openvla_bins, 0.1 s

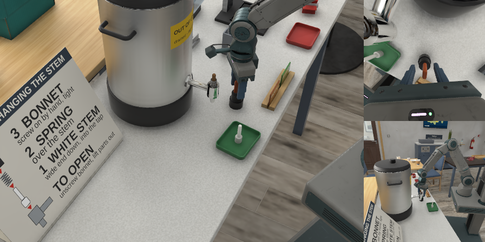R 161 -95 1498, -1 68 74, -22 -72 66, 48. Camera 1105, 1 -68 -73

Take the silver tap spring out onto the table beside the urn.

128 116 115 128 136 137 112
